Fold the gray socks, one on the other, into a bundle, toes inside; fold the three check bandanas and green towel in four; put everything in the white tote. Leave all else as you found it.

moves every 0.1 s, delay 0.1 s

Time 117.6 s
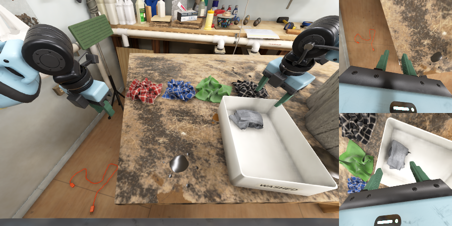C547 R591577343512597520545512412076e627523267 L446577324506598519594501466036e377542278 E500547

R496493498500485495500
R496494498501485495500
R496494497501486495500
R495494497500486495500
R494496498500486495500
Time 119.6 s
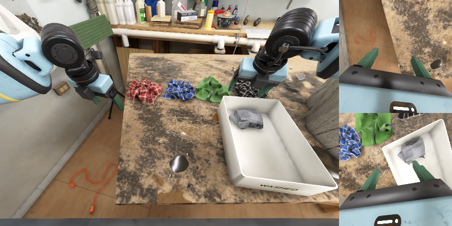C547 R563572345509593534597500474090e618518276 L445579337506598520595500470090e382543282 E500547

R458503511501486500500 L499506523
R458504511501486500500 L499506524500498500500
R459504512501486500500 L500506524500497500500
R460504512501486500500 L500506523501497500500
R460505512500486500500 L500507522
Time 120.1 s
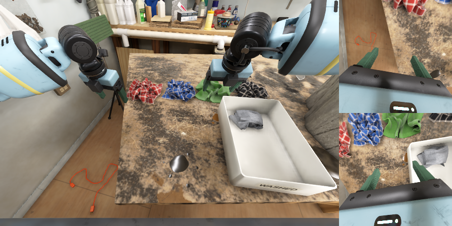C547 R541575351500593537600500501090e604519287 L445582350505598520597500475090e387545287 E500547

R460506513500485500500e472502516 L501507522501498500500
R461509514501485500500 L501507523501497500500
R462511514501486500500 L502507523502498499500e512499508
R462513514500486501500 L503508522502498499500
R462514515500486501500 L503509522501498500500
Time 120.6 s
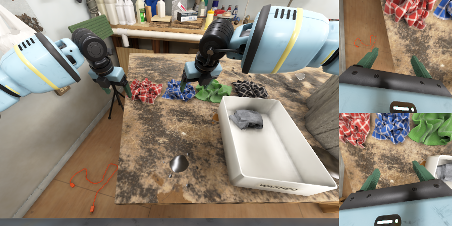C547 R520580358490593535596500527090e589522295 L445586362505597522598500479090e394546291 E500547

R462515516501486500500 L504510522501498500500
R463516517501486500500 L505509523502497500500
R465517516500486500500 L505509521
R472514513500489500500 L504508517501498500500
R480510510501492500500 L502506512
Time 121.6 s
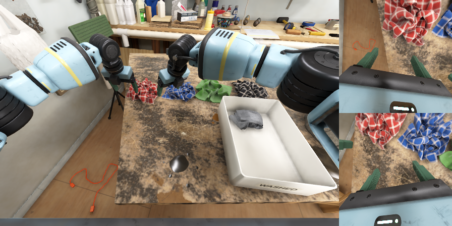C547 R498589368479593531584501554090e569533302 L448592375504597524599500483090e406548297 E500547

R495501501503503501500 L495501505503502499500
R490503503506505502497 L490503511505504499500
R484508505509507504500 L485506516507505498492
R481512506511508505497 L483509519509507497500
R480515507511508505500 L485512520509507497492
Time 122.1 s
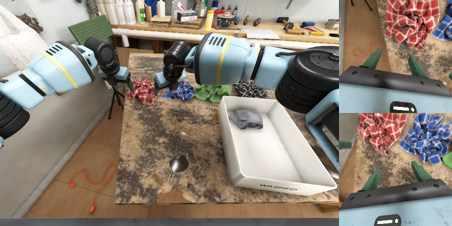C547 R492593370479587544589499545081e567534302 L443594381509594533597499475074e402550295 E500547

R480517508511509505497 L489515520510507497500
R480520509512509506500e482509501 L493517520510508497492
R481522510511508505497 L495519518509507498500
R482526510507506503500 L499523517506505499492
R483529510504503502497 L500526515503502499500
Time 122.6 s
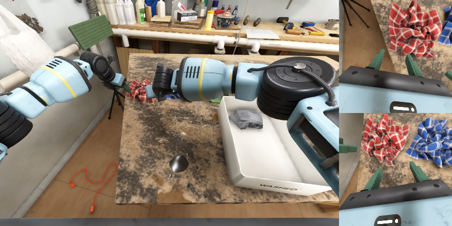C547 R482604375480575563595499532075e556540302 L439604391518587545593500463050e402558294 E500547

R486527509 L501523512502500499492
R490521507500500500497 L502518508501500500500
R495511504 L502510504500500500492
R498503501500500500497
L500500500500500500494
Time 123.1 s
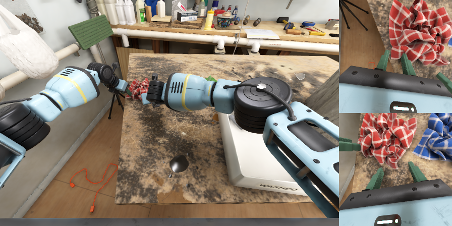C547 R477613378480574564595500531066e548548301 L439612395519587546593500463034e408561296 E500547

R500500500500500500497
hold
R500500500500500500497
hold
R501500500500500500497
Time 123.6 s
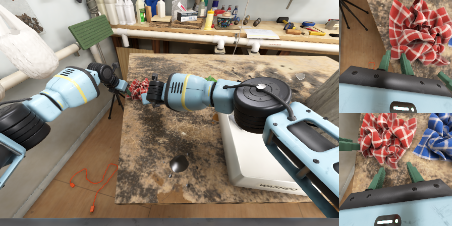C547 R477613378480574564595500531060e548548301 L439612395519587546593500463028e408561296 E500547

hold
R500500500500500500497
hold
R500500500500500500497
hold
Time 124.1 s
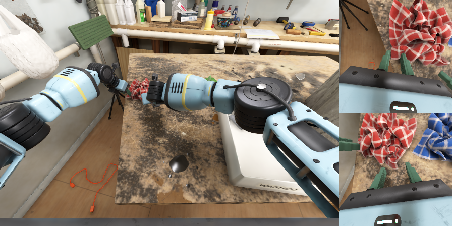C547 R477613378480574564595500531051e549548301 L439612395519587546593500463028e408561296 E500547

R500500500500500500497
hold
R500500500500500500497
hold
R500500500500500500497
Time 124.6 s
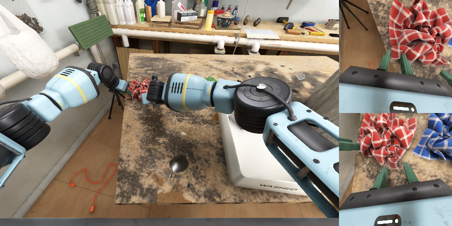C547 R477613378480574564595500531045e549548301 L439612395519587546593500463028e408561296 E500547

hold
R500500500500500500497
hold
R500500500500500500497
hold
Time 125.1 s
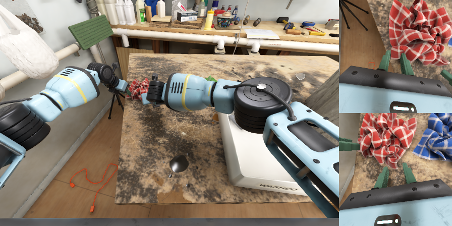C547 R477613378480574564595500531036e549548301 L439612395519587546593500463028e408561296 E500547

R500500500500500500496
L500501500
R499502501 L500502501
R498503501 L500503501
R498503501 L500504501
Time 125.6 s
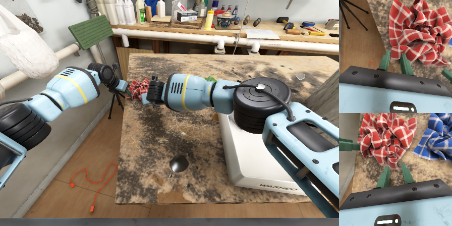C547 R477614378480574564595500531032e548549301 L439613395519587546593500463028e408561296 E500547

R498502501501499500500 L499504501
R498502501 L500503501500500501500
R499502501 L500502501
hold
hold
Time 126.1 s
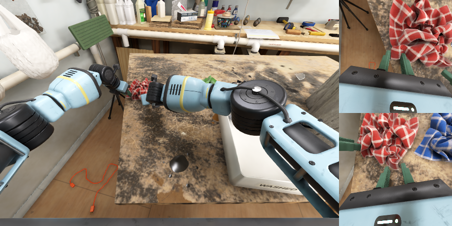C547 R476615379479574564595499532032e547550301 L439614396518587546593500463028e409562296 E500547

hold
R499503502 L501502500
R499506504499500501500 L501505501
R498508505 L501507501500500499500
R498507506 L501506501
R498504503
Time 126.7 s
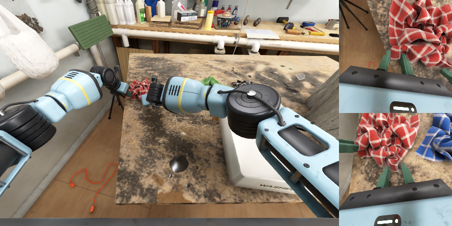C547 R475617381478574563595501532032e544552300 L440617396519587546593500463028e411563296 E500547

hold
hold
L500500500
hold
L500503500e499498501
L500505500
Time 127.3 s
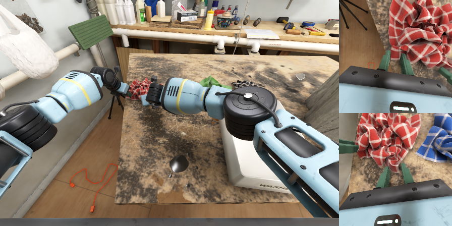C547 R475618381478574563595501532032e544553300 L440617396519587546593500463028e411563296 E500547

L500505501
L500500500
hold
hold
hold
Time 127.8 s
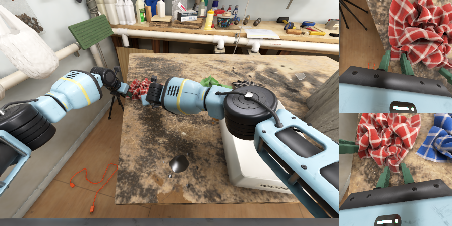C547 R475617381478574563595501532032e544553300 L440617396519587546593500463028e411562296 E500547

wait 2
R500501500
R500504500
R500506500
R500506501500500499500
R500500500500500500500
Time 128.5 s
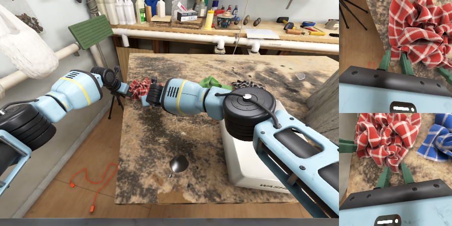C547 R475619381479574564595500532032e543554300 L440617396519587546593500463028e411562297 E500547

hold
hold
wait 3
R500500500500500500492 L500500500500500500492
L500501500
R500500501500500500492 L500502500500500500492
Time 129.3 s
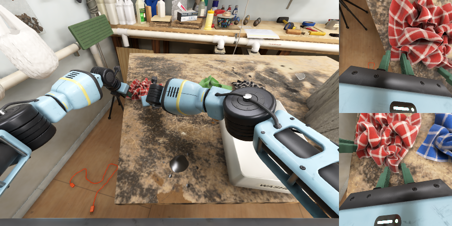C547 R475619381478574563595501532024e544553300 L440617396519587546593500463020e411562296 E500547

R500500501500500500492 L500503500
R500501500500500500492 L500505499500500500494
R500502500500500500493
R500503501500500500495 L499505499499500500497
R499504501
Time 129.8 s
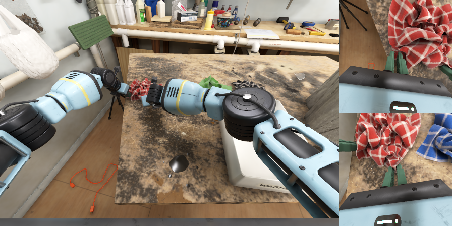C547 R475619381479574564595500531009e544554300 L440617396519586547593500463003e410563296 E500547

R499505501500500500496 L499504500499500500497
hold
R497504500499499500497 L500505501
R497503500
L499505500
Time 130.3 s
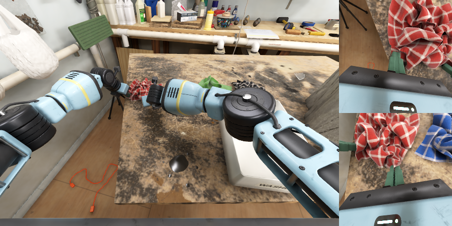C547 R476619382479574564595500531002e544554300 L440617397519586547593499463000e411563297 E500547

hold
L499504500
hold
hold
hold
L499505500
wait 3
R498500498 L499501500499500501500
R498497497 L500497499
R500494497 L500494499500500501500
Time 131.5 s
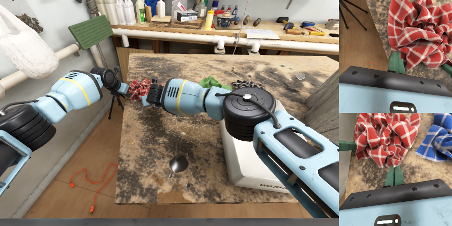C547 R475618380478574563595500532002e544553300 L440617396519587546593500463000e410562296 E500547

R502492497500501500500 L500491499
R501495497 L501494499500500501500
hold
L500501500
hold
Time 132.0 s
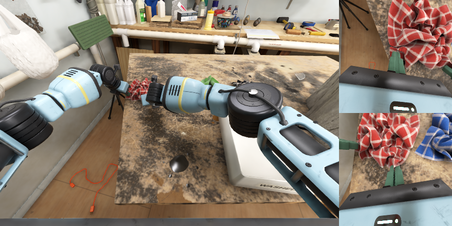C547 R476616379479574564595500531002e546551300 L440614396518587546593501463000e409561296 E500547

L500500500500500500530
L502499499
L503498499500500499500
L504498499
L504498499
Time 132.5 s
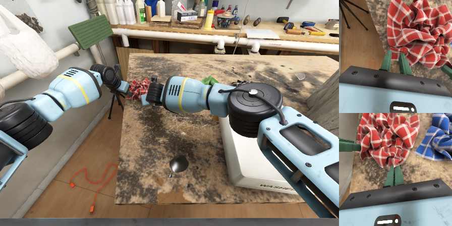C547 R476616380479574564595500531002e546551300 L441614395518587546593500463030e409561296 E500547

hold
hold
hold
L502501499500500499495
L504503498
L505504498
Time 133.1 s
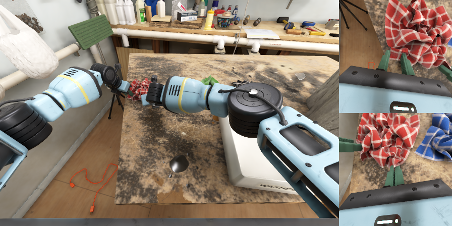C547 R476616380479574563595500531002e546551300 L442614395519587546593499463025e409561296 E500547

L505503499
L504502499
hold
hold
hold
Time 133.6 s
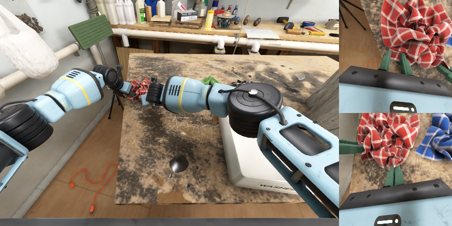C547 R476616380479574563595500531002e546551300 L444615394519587546593499463025e409562296 E500547

L500501500
L500503501
L500505501
L500506500
L500506500
L500505501
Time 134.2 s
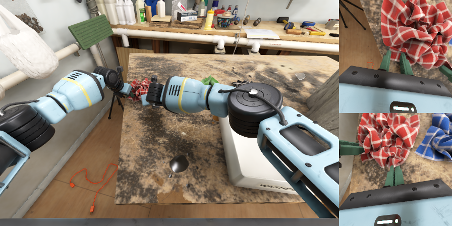C547 R476616380479574563595500531002e546551300 L444617394519587546593499463025e410563296 E500547

L500500500
hold
hold
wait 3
L500500501500500500492
L500501501
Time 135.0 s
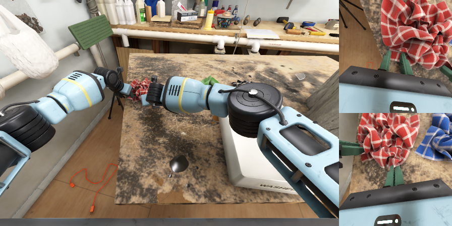C547 R476616380479574563595500531002e546551300 L444617395519587546593499463025e410563296 E500547

L501502500
L501503500500500501492
L500505500
L499505500500500500497
hold
